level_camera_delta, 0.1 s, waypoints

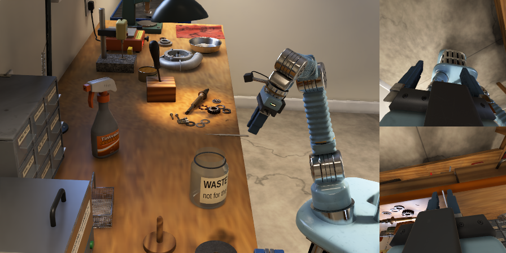R 218 669 1308, -39 92 0, -1 0 -100, 23. L 558 671 969, 0 100 0, -69 0 72, 94. Camera 1603, 2 46 89, 100 -4 0

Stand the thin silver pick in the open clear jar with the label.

R489529501500500493500 L500500500
